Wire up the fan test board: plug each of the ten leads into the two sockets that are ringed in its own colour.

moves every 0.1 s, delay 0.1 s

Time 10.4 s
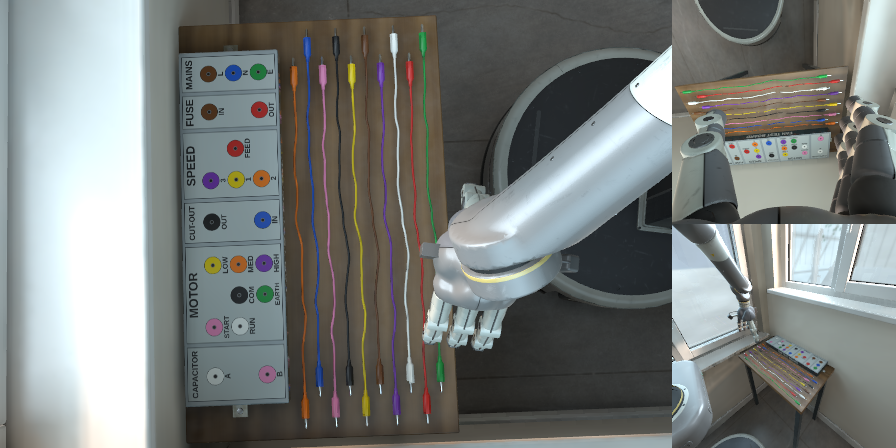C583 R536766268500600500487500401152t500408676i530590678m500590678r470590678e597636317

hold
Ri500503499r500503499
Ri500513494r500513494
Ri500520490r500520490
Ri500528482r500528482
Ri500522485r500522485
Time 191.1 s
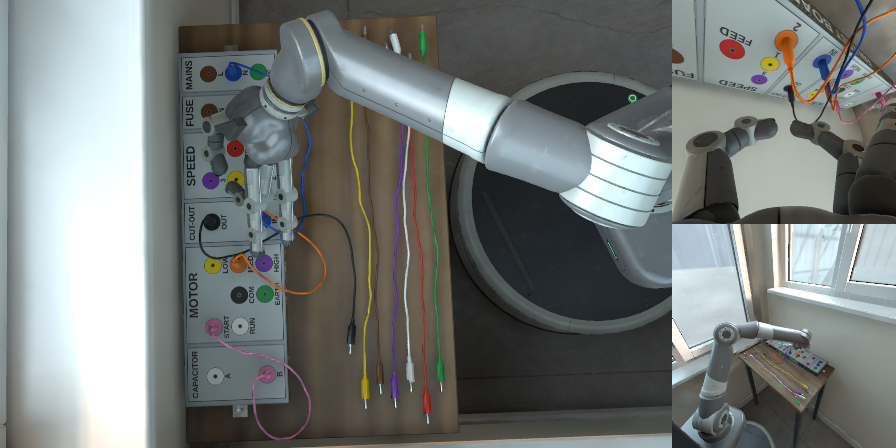C583 R457814303450572452557485419014t500480658i530625657m500518660r470625657e575739291

R535500459505477497500
R536500453505473497500
R536500452504471497500
R535500453502470497500
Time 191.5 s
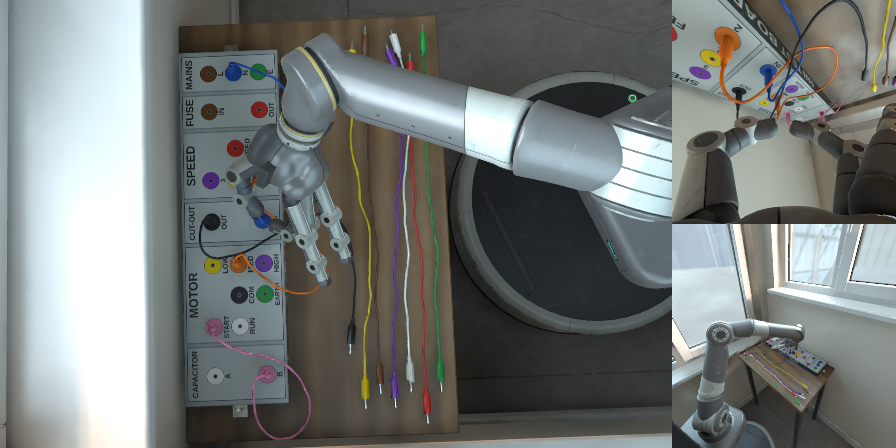C583 R472813285471577443582489443014t500480658i530625657m500518660r470625657e582735292

R535501453500469498500
R535501453498470498500
R536502452497471498500
R534510455496474499500
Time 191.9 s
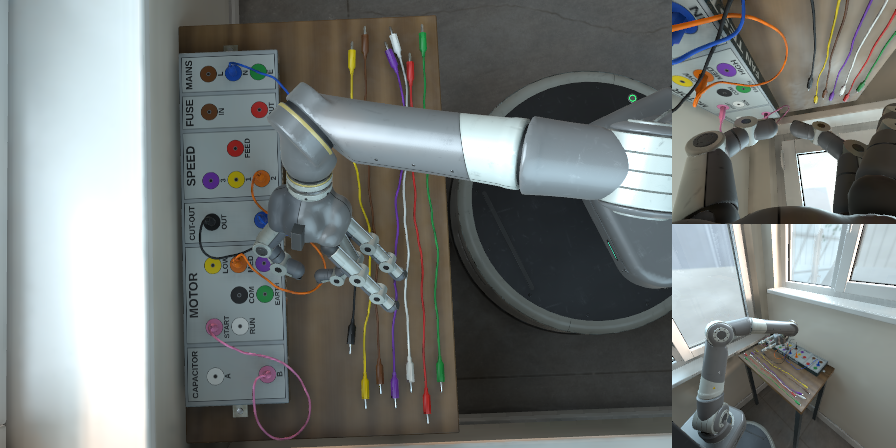C583 R489813265500578437598487484014t500480658i530625657m500518660r470625657e583735292

R530522459496477499500
R521533470496483499500
R512540483497490499500
R506535493498495499500
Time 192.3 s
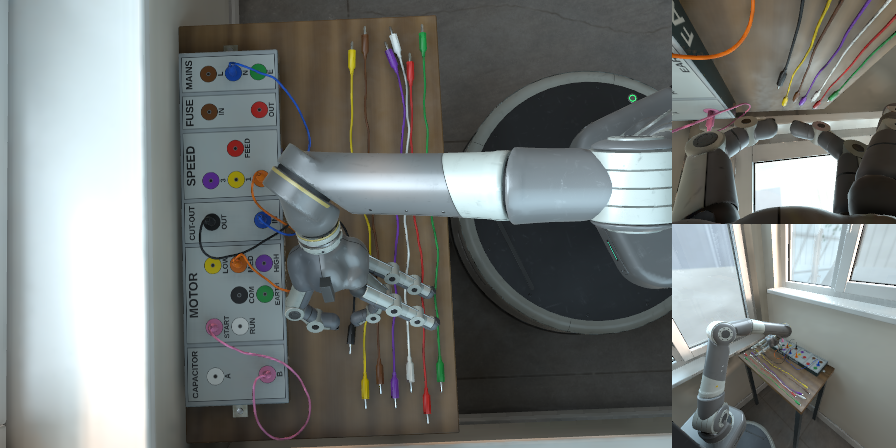C583 R500824250520574436598486514014t500480658i530625657m500518660r470625657e580737288

R502523497
R501512500
hold
hold
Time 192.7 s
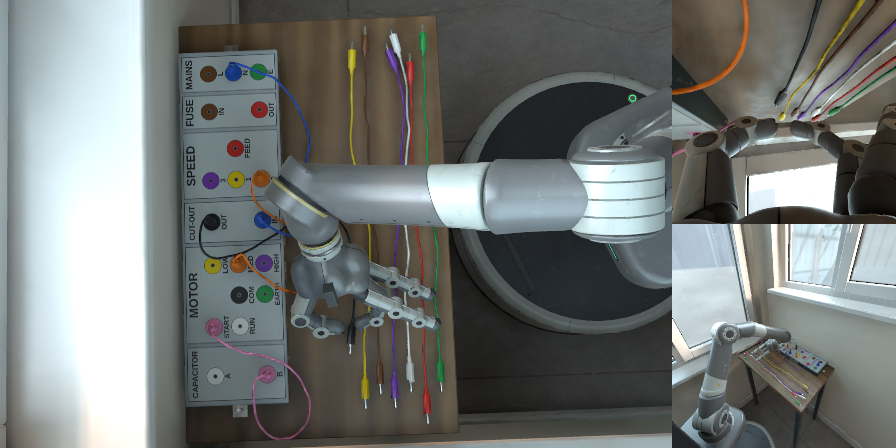C583 R501833249522573436598486517014t500480658i530625657m500518660r470625657e575740286

hold
R501499499501506500500
R502498499501512500500
R503497499500514500500
R502499500500515500500
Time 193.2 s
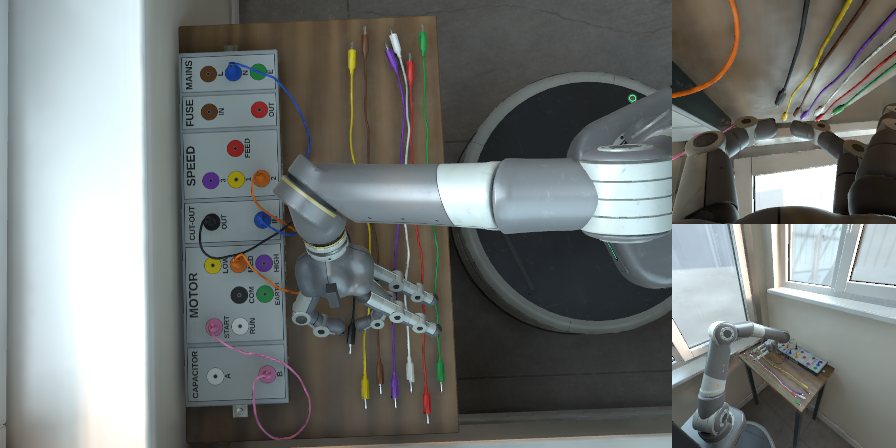C583 R502833249516574434599486508014t500480658i530625657m500518660r470625657e579738286

R502501499500511500500
R502501499500506501500
R500502500
hold
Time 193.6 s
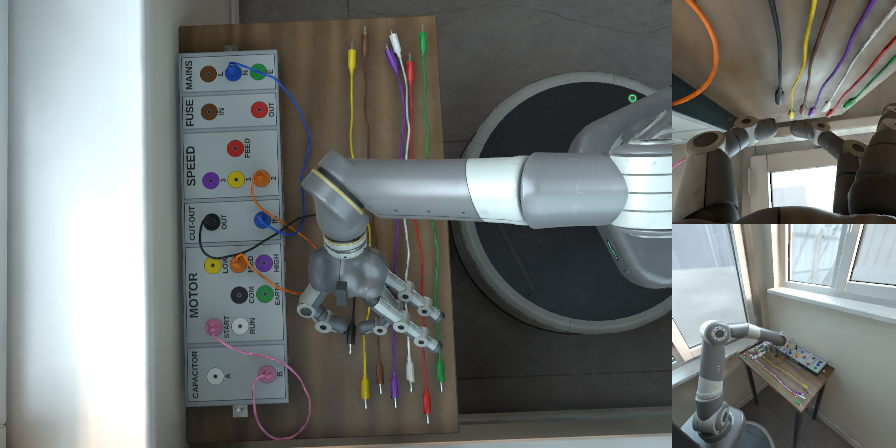C583 R502833248505574432599486492014t500480658i530625657m500518660r470625657e585735287

R500500500500500500500
hold
R500501500
R500507500503501499500
R500514499506501499500
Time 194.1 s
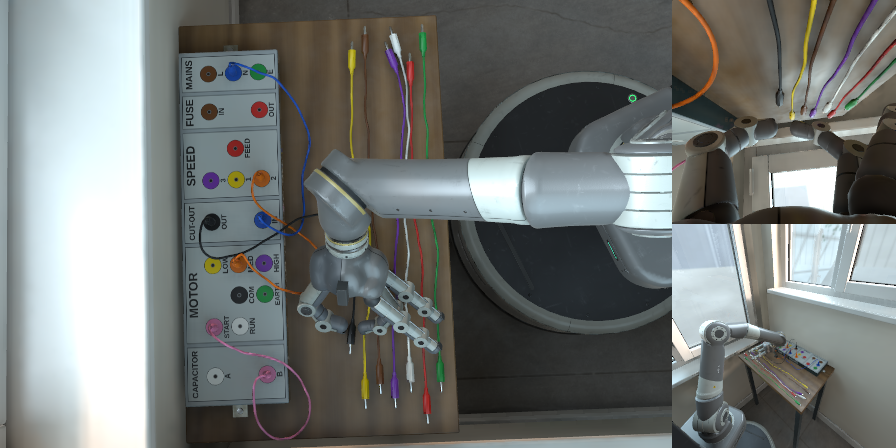C583 R502834249504575434599486491014t500480658i530625657m500518660r470625657e585735286

R500519499505500500500
R500520500503500500500
R500517500
R500512499
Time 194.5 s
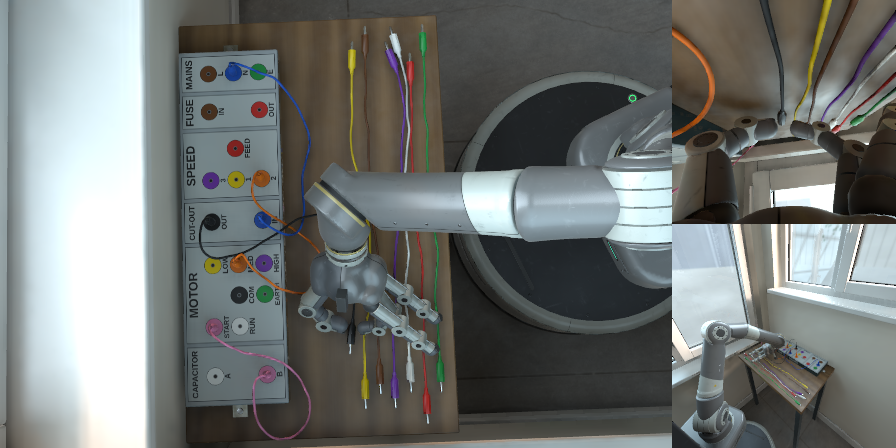C583 R502842248505578438598486490014t500480658i530625657m500518660r470625657e584736284

R500507501
hold
hold
Rt500503501m500496500
Rt500504501m500495500
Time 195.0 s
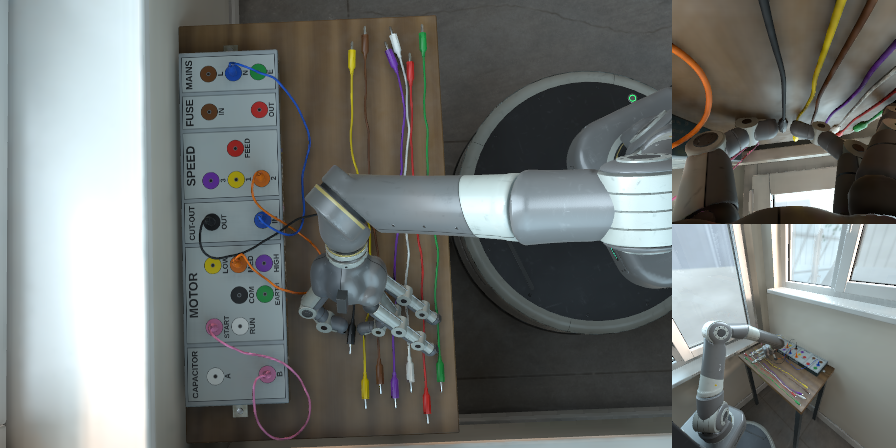C583 R502844248504578438599487490013t500481657i530625657m500518660r470625657e582737283

Rm500495500
R501502500t500503501m500495500
Rt500500501m500495500
Rt500502499i500499501m500494497r500498501
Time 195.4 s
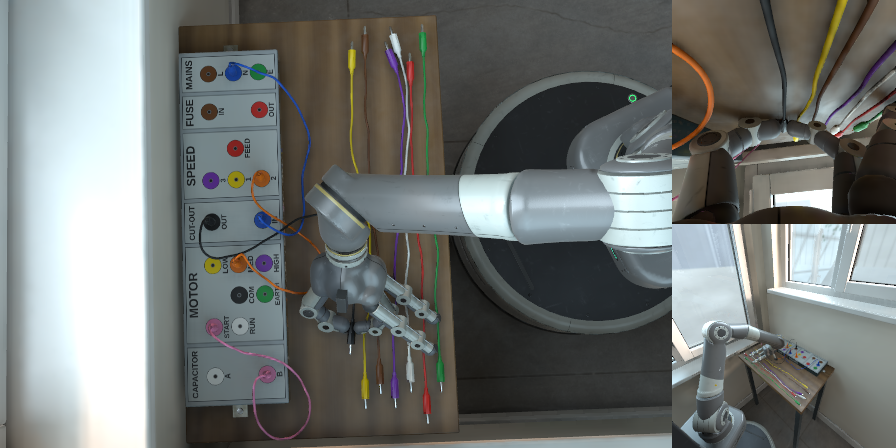C583 R502844248504578438599487490005t500484658i530625657m500513661r470625657e582737283

Rt500506496i500495504m500488492r500495504
Rt500510494i500492506m500482488r500492506
R501501500t500510494i500492506r500492506
R501496500t500512494i500492506m500481488r500492506
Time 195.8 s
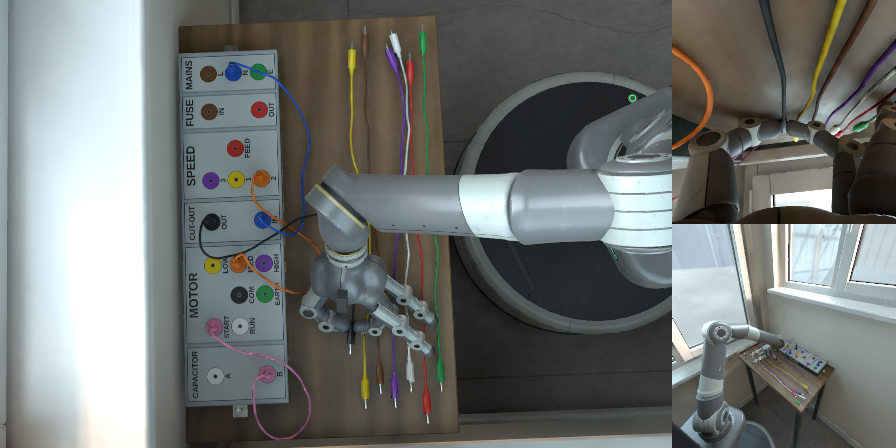C583 R502844248504578438599486490005t500484657i530618662m500512660r470617663e583737283

R500489500i500492506r500492506
R500482500t500511495i500492505m500483490r500492505
R500479500t500507496i500492505m500488493r500492505
R500480499t500505497i500492505m500490494r500492505
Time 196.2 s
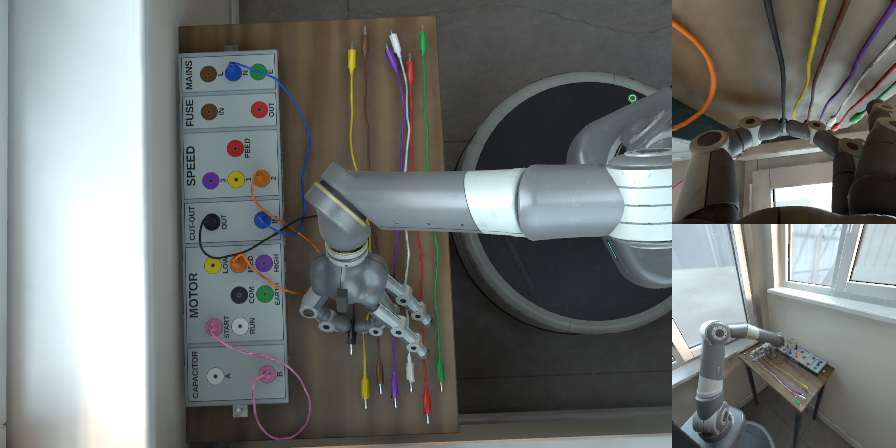C583 R502838248504578438598486489005t500484658i530610668m500513661r470609668e584736284

R500483499i500492505r500492505
R500489500i500492505r500492504
R500494501i500492504r500492504
hold
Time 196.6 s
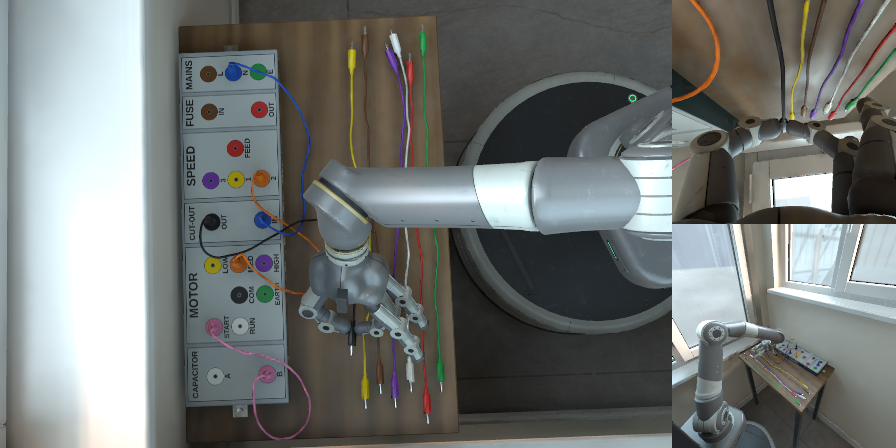C583 R502832248504578438598486490005t500484658i530601674m500513661r470600674e587734286

hold
Ri500497501r500497501
hold
R499498500500500501500t500506497i500499500m500489494r500499500
R496491501502498505500t500508496m500486492r500501500
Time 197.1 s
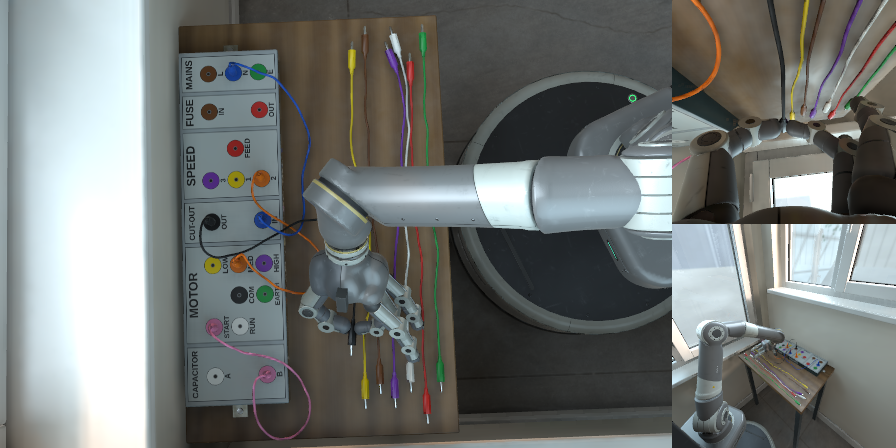C583 R502831248504578438599487490005t500484658i530594676m500513661r470594676e588734286

R492483502506496510500t500508495m500485491r500501500
R490476503510494515500t500509495
R488472503513492519500t500510494m500483490
R487471503515491520500
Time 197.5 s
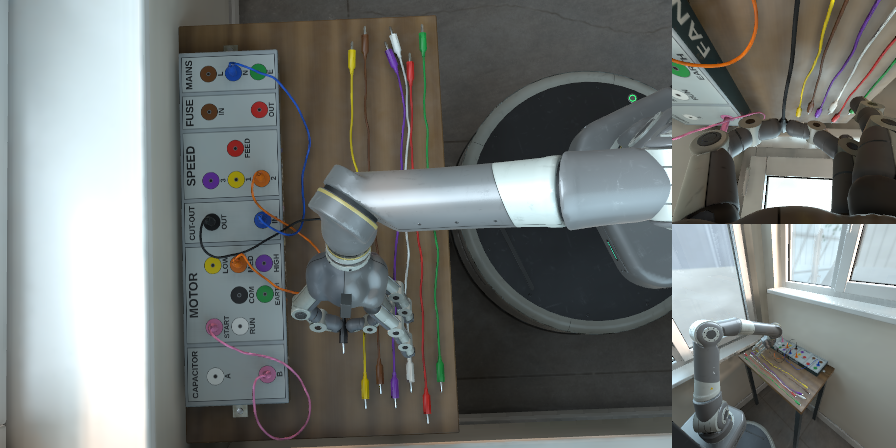C583 R497822250492585449600509499005t500484658i530595676m500512661r470595676e596730289

R488473502516490520500t500512493m500481488
R489475502517489519500t500514492m500478486
R489476502519489518500t500515490m500476483
R487479502520489517500t500517489m500473481
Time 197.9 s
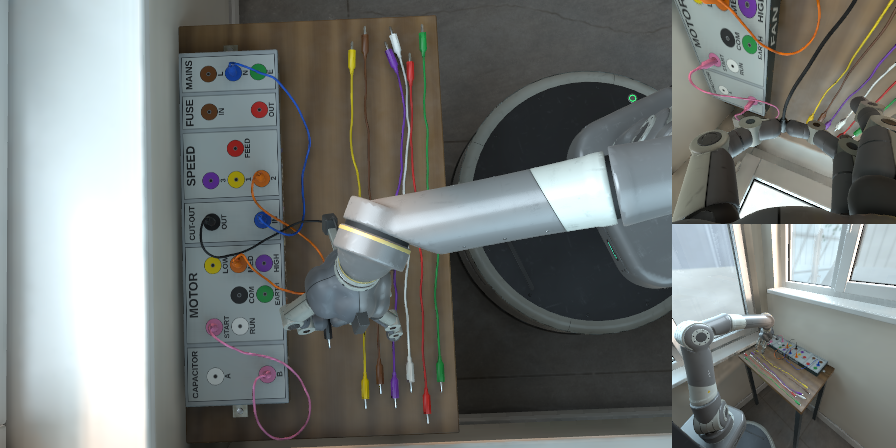C583 R492812251475591466593532518005t500485658i530595676m500513661r470595676e603727293

R485481502521489517500t500518487m500470478
R483484504522489516500t500518488
R482486504523489514500r500499500
R481490504524490512500e501505478
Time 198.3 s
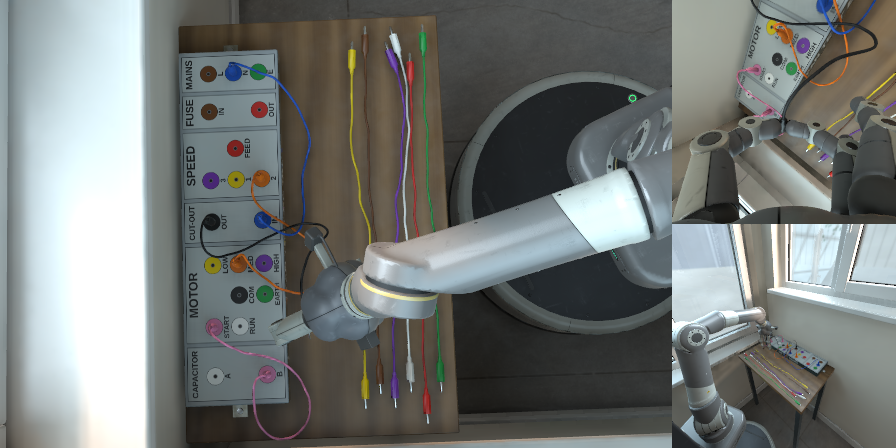C583 R485804253456589489578544545004t500484658i530595676m500512661r470595676e608726292

R480493505524491511500
R478496505525491510500
R476498506527491509500
R473499506528492508500
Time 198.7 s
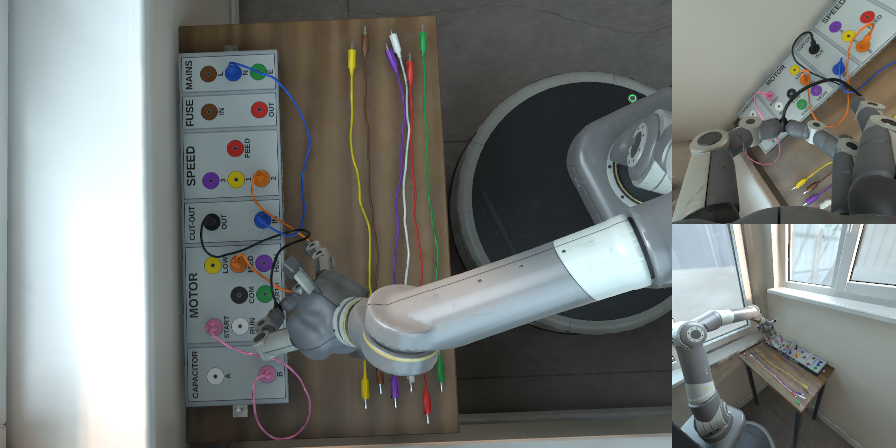C583 R475800256442581513562533571004t500484658i530595676m500512661r470594676e607729282

R472501507527493506500
R472507508527494505500
R474514508525495504500
R481523505519496503500
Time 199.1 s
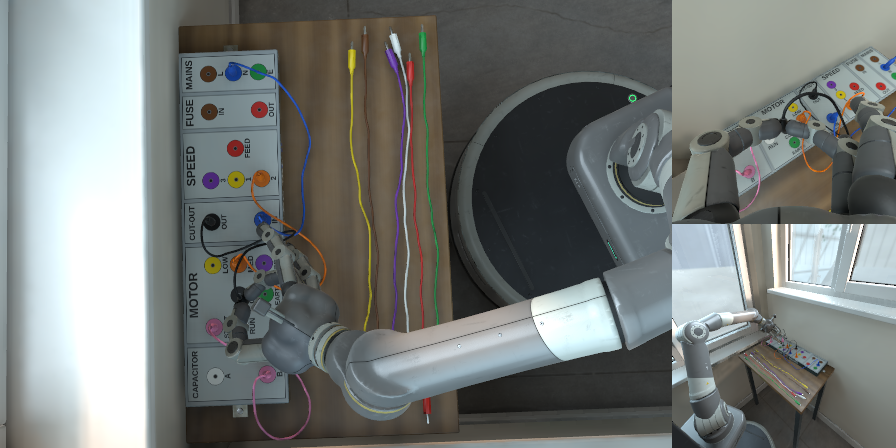C583 R463801260433565536552505586004t500484658i530595676m500512661r470594676e603737266

R489529504511498502500t500519487m500470478
R496530502505499501500
R499529500t500518488i500499501m500471479
R501528500t500515491i500496502m500476484r500497502
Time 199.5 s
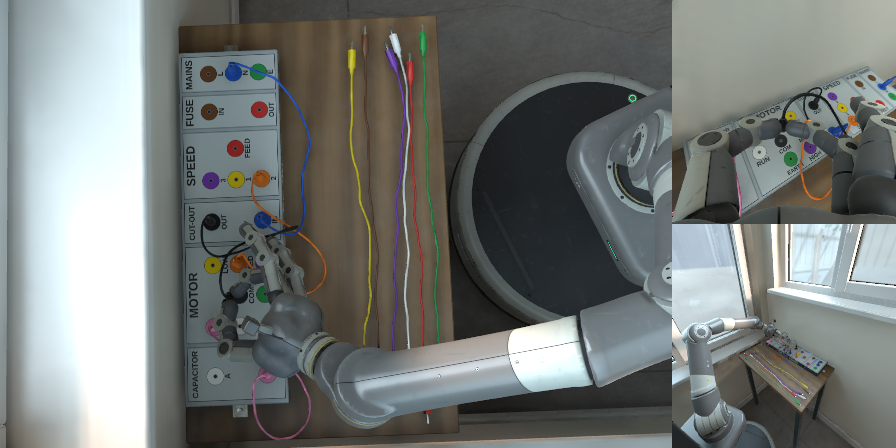C583 R458813261431558543549493587004t500484659i530595676m500512661r470594676e599746254

R501527500t500512493i500494503m500481488r500494503
R501523501t500510494i500496501m500484490r500497502
R500516501i500500499r500500499
R500509501i500503499r500503499
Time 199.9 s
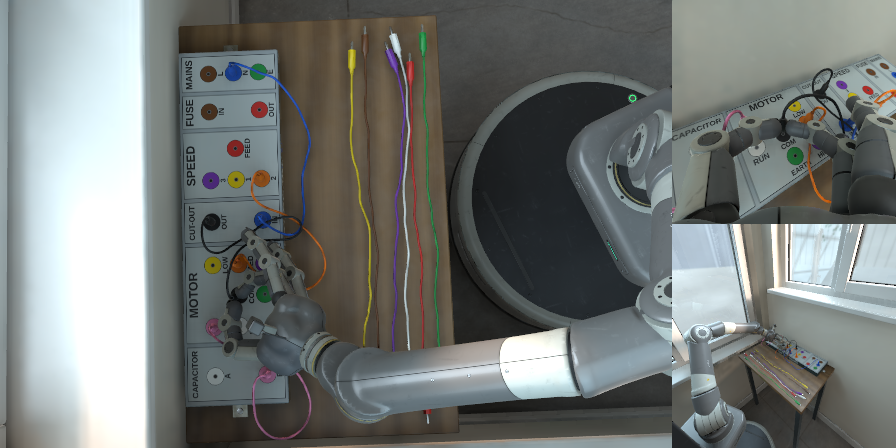C583 R459825261431558543549493587004t500484659i530590678m500512661r470590678e598751249

R500503500
hold
Ri500501500r500501499
hold
R500500500499501499500
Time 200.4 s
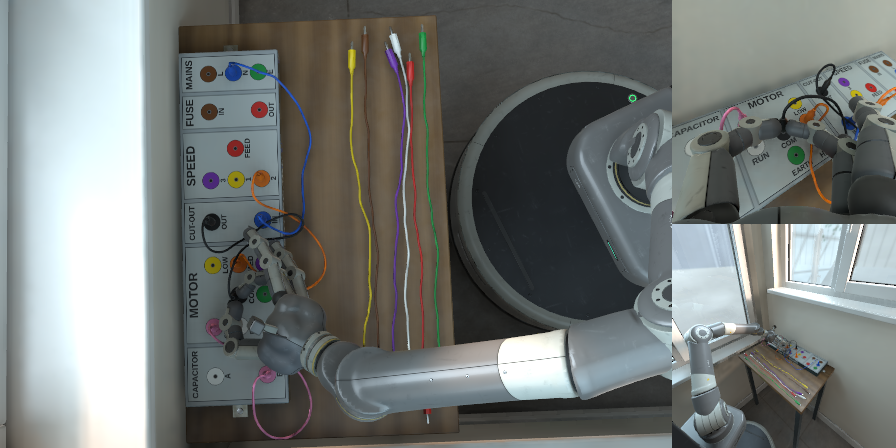C583 R459825261431558543549493587004t500484659i530594677m500512661r470593677e597751249

R500501501497501498500
hold
R500502501
R500504500
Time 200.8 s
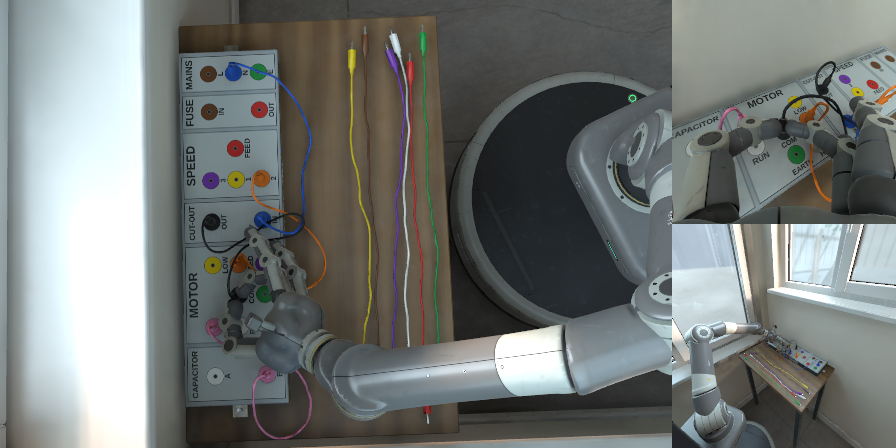C583 R459826261432560542550495587004t500484659i530594677m500512661r470594676e596750250

R499504500
R500503500500500499500
R501504501502500498500
R501504502503500498500t500512493m500481488r500501500
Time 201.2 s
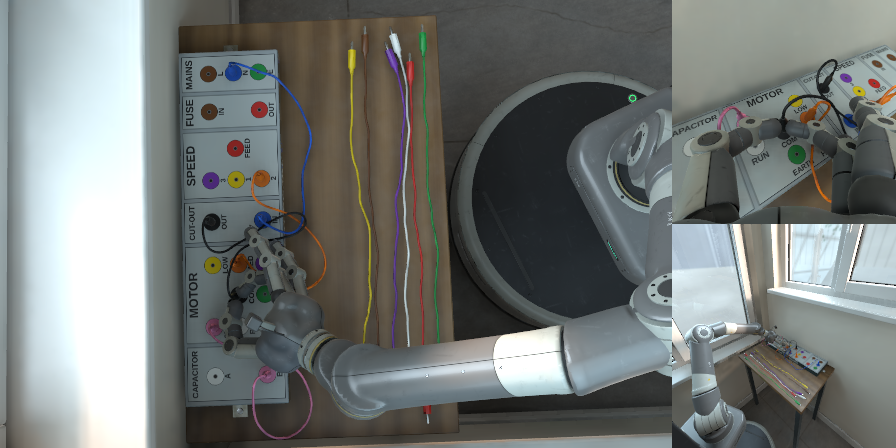C583 R459827261433560543550494587004t500484659i530594677m500512661r470594676e596751250

R500505502503500498500t500514492m500478486
R501504502t500515491m500476484
R500504502502500499500t500517489m500473481
R501503501t500519488m500471478
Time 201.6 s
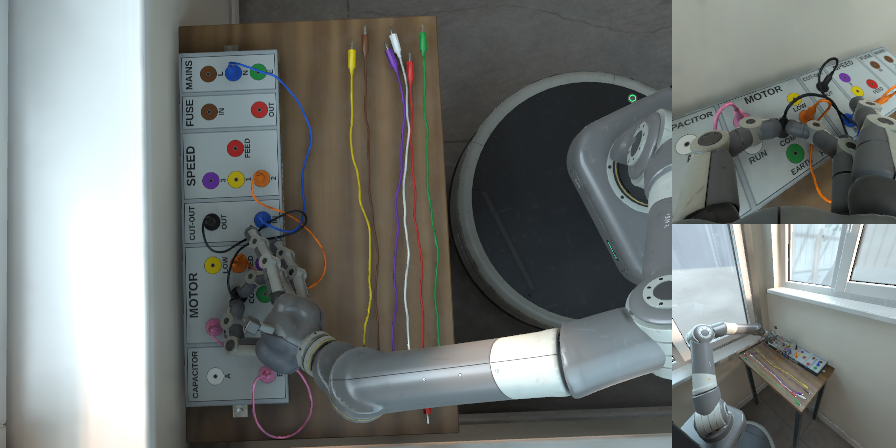C583 R459828261434560545549490587004t500485659i530594677m500512662r470595676e595752249

Rt500520487m500469477
R500502502
hold
hold
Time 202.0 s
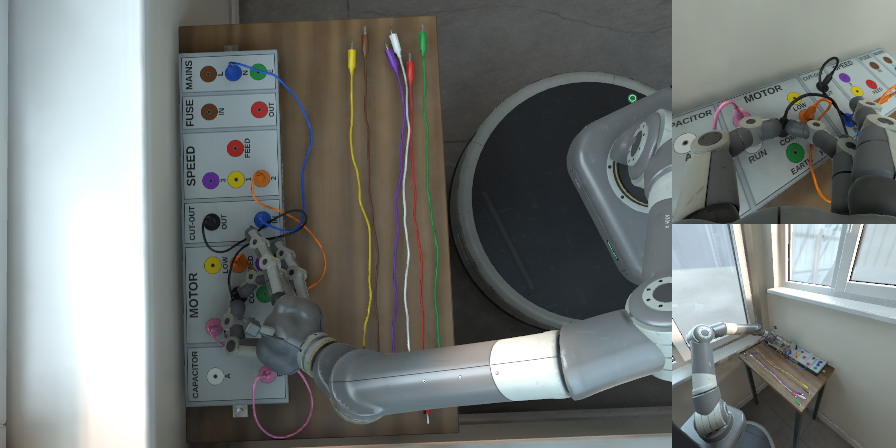C583 R459829261434560545549489587004t500485659i530594677m500512662r470595676e595752249

R500500500500500500500
hold
hold
hold
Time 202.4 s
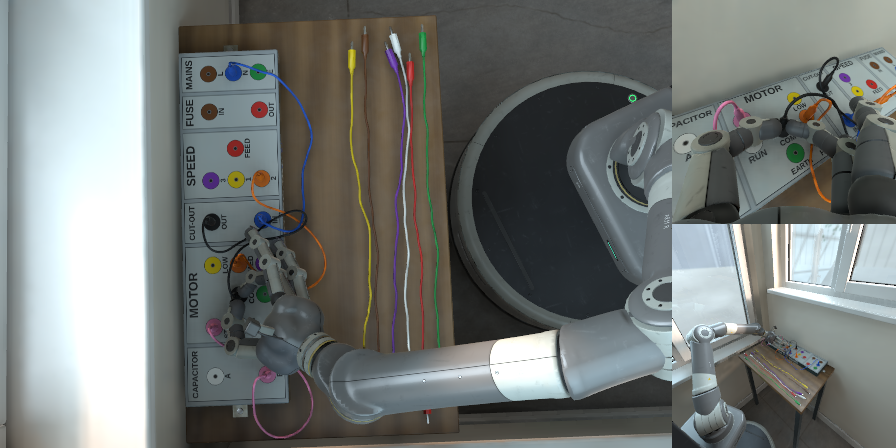C583 R459829261434560545549489586004t500485659i530594677m500512662r470595676e595752249

R500500500
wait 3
Rm500468476
Rt500517488i500504498m500472479r500503498
Rt500509494i500516491m500485489r500515492
Rt500499498i500522487m500499496r500522487
Rt500496499m500504498r500521487
Rt500496499i500516489m500505498r500516489
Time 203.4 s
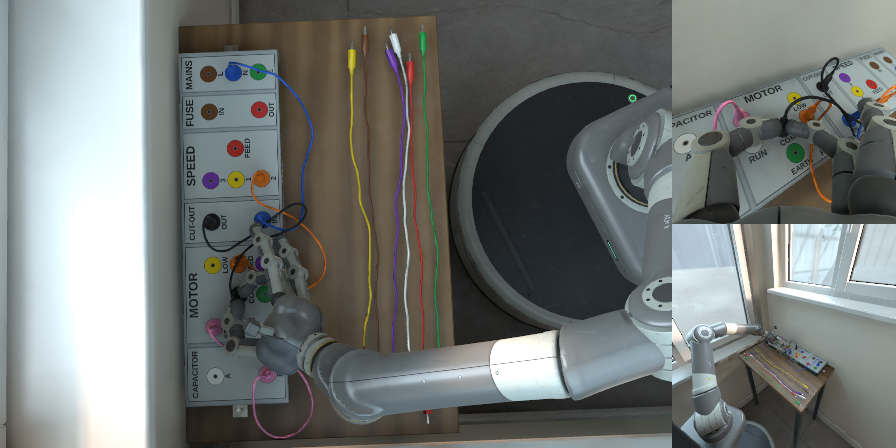C583 R459829261434560545549489586004t500485658i530607670m500513662r470607670e595752249

Rt500496500i500511491m500505500r500511491
Rt500498500m500502500
hold
R499499502500499497500
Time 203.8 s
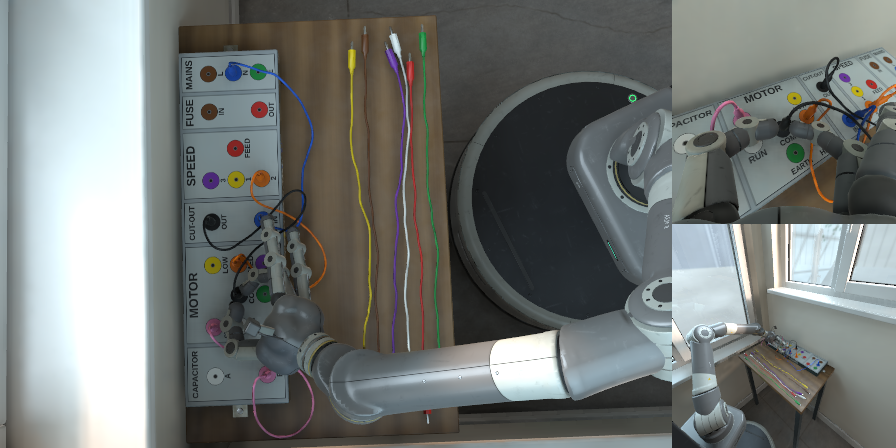C583 R459829261434560545549489586013t500481657i530623658m500517660r470624657e595752249

R498499504499498493500i500501499
R497498505498498491500
R497496504498497490500
R498496501498497492500t500501500
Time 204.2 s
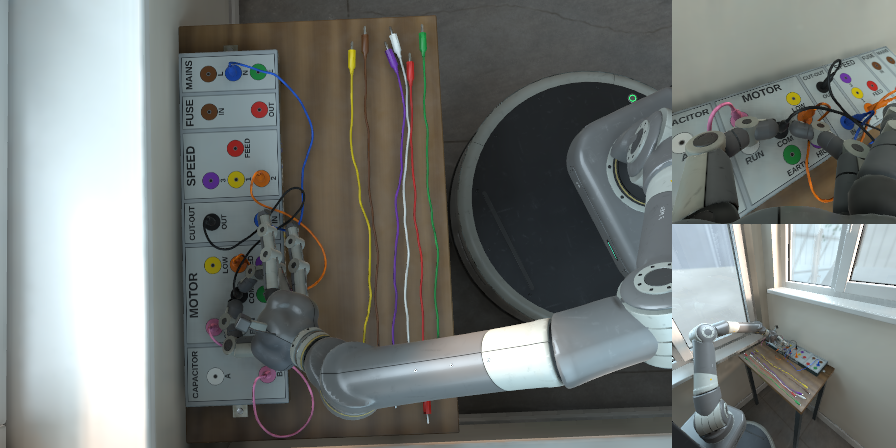C583 R458828263438566543546486588013t500481657i530624657m500517660r470625657e592750254

R499498501
hold
hold
hold
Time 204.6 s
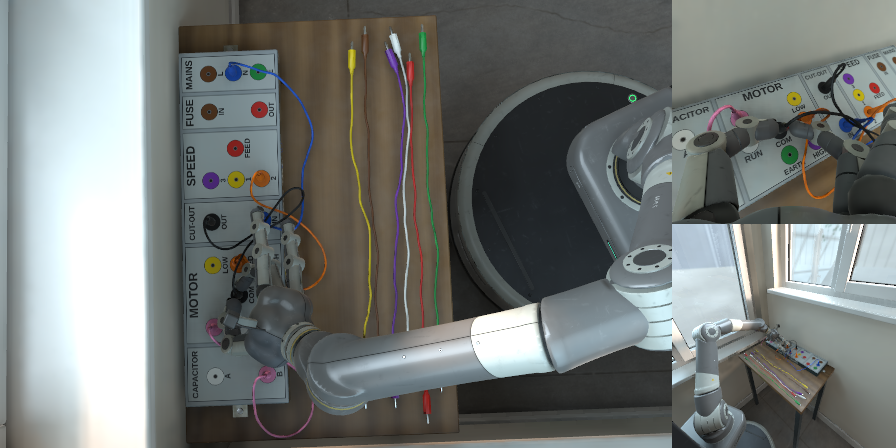C583 R458827263442571540543484589012t500481657i530625657m500517660r470625657e589748258

hold
R500500502t500504500m500495500
R500500503
R500501502m500495500
R500502501t500499500m500499500
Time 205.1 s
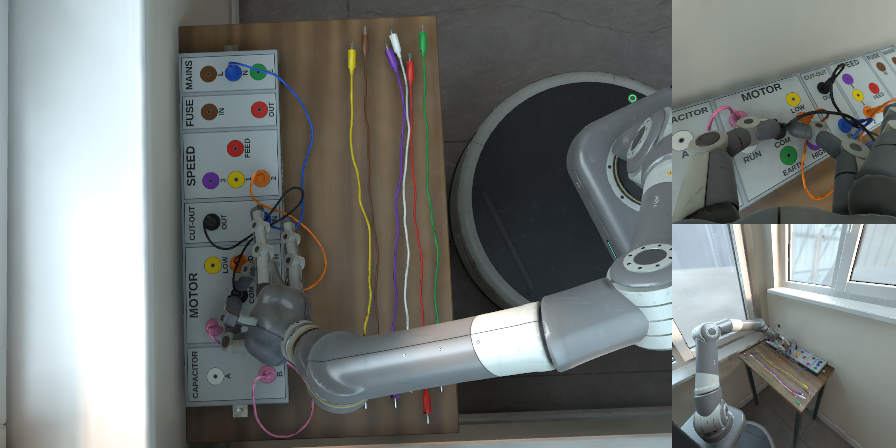C583 R458827263442571540543484589007t500483658i530625657m500514660r470625657e589747258

R500503501t500508496i500497503m500487493r500497503
R500505501t500516490i500494505m500476483r500493506
R500507500t500522485i500493506m500468475r500493506
R500509501i500492506m500468476r500492506
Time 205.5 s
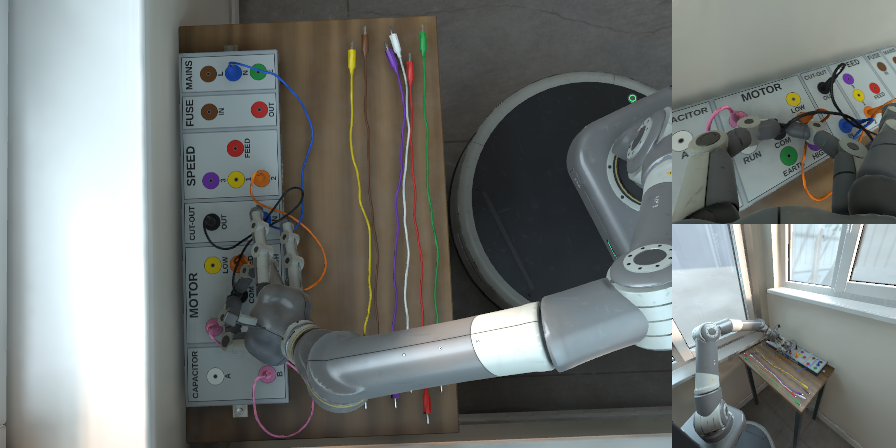C583 R458828263442571540543485589006t500483658i530622659m500512659r470622659e589748258

R500510501t500522485i500492506r500492506
R500512501i500492506r500492506
R499512501t500523485i500492505r500492505
R500513501i500492505r500492505
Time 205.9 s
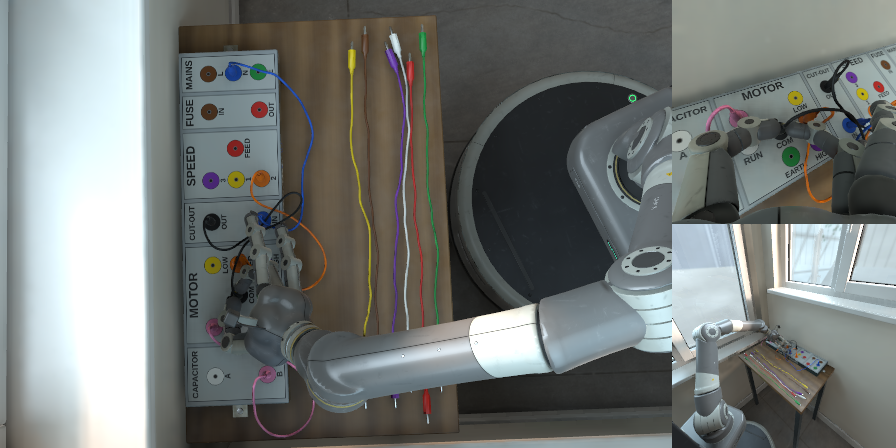C583 R457829263442571540543485589005t500483658i530613666m500512659r470613666e589748257

Ri500492505r500492505
R500513501i500492505r500492505
Ri500492505r500492505
Ri500493504
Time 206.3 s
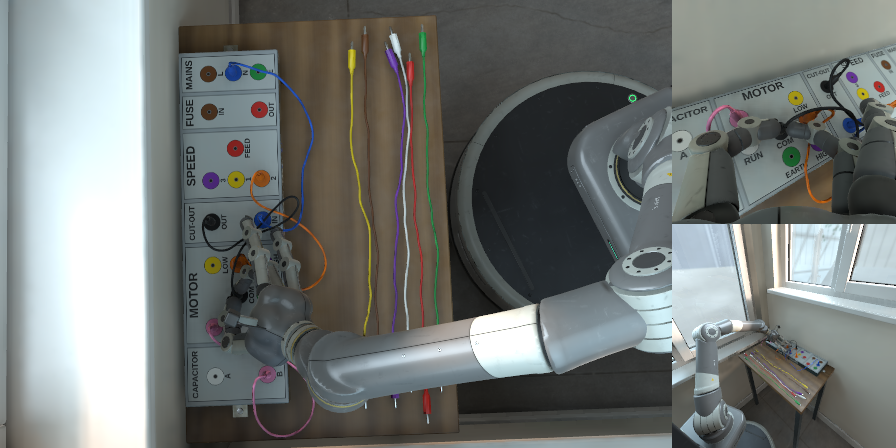C583 R457829263441571540543485589005t500484658i530604672m500512659r470604672e588748257

hold
hold
hold
R500507502
R501501502t500522485m500468477r500500499
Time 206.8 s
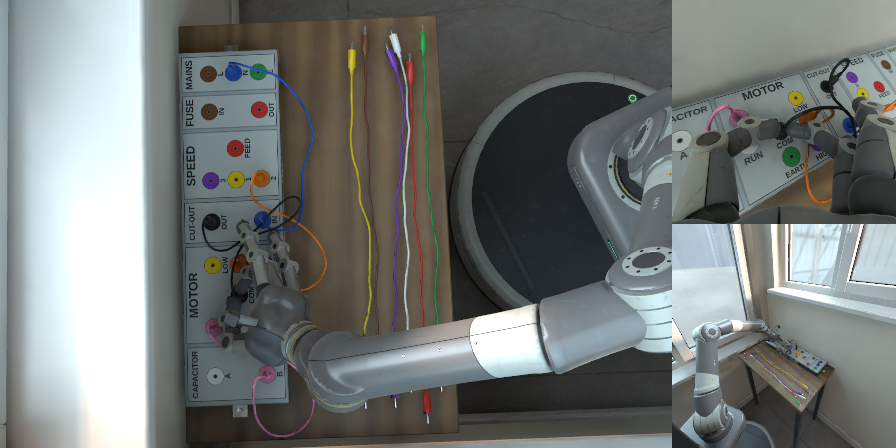C583 R457829263441571540543485589005t500484658i530597676m500512659r470599675e588748257

R501500502t500517489i500507496m500476484r500506496
Rt500506496i500519488m500492495r500518488
Rt500498499i500520487m500504500r500523485
Rt500497499i500518488m500506501r500519487
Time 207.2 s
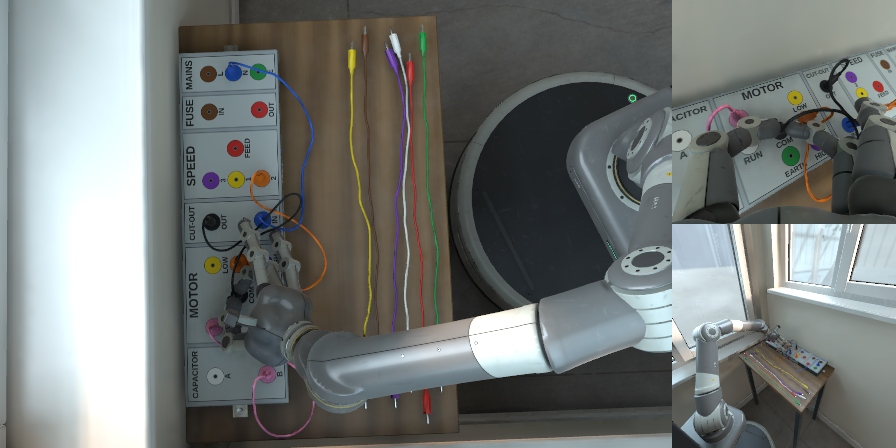C583 R458829263442571540543485589005t500483658i530603672m500512659r470605671e589748257

Rt500497499i500513490m500508501r500511491
Rm500505501r500505495
Rm500502500
R501499499t500497500m500501500r500503497
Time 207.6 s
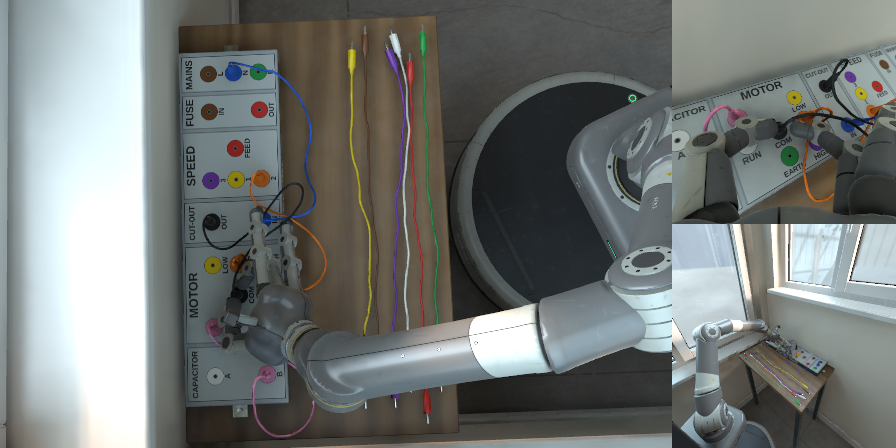C583 R458829263442571540543484589015t500480657i530623659m500518660r470621660e589748257

R507491496i500503497r500503497
R513482491r500503497
R515476485t500500501r500503497
R514476479499501499500r500503497
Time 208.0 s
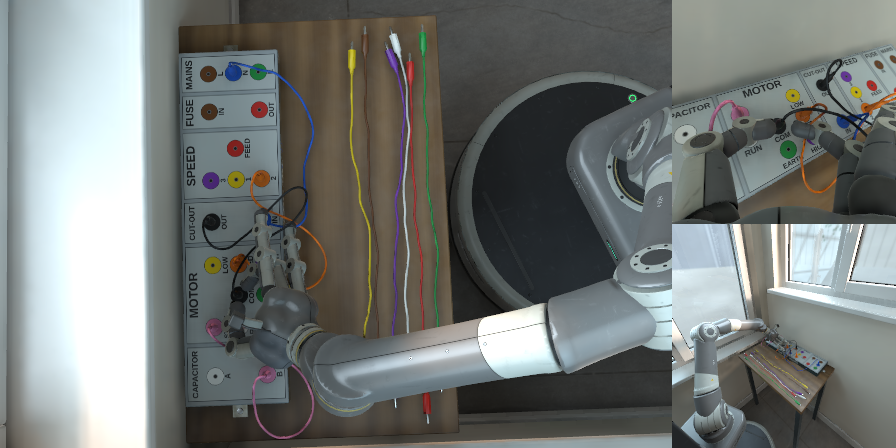C583 R461825262442571540543484589018t500478657i530623659m500519660r470619662e592746258

R515473475496502498500r500506494
R519471473491503495500t500501500
R524477476483506491500
R528486481476510487500
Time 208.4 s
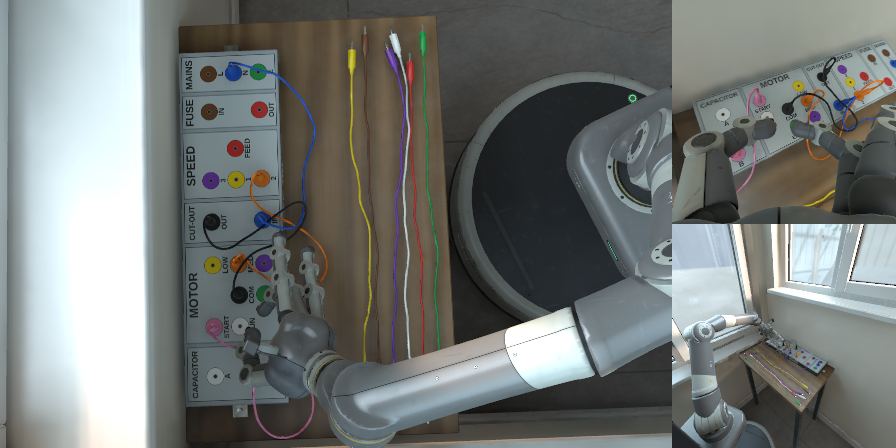C583 R468813251445576536544489589017t500478658i530623659m500519660r470618662e596742261

R528493484474512484500
R527498485475512482500
R525501485476512480500
R525501486476513479500
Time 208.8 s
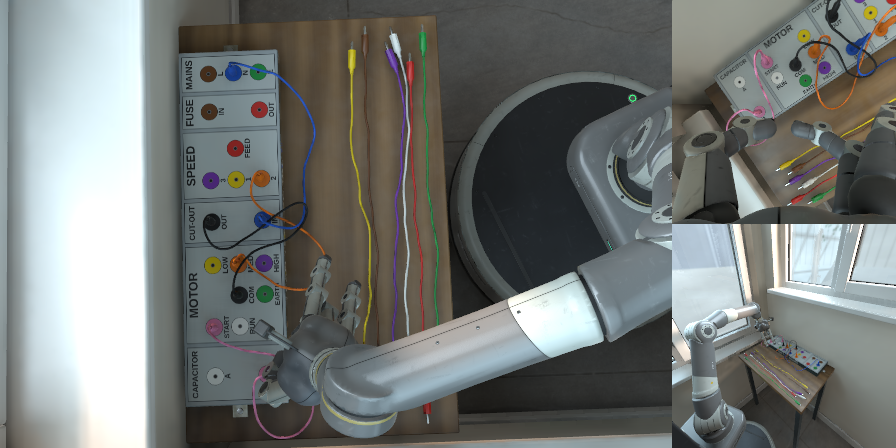C583 R481810242468594513559509580017t500478658i530623659m500519660r470619662e594738270

R524501487477513478500
R524501487479513477500
R524504486481513476500
R525509486482513474500
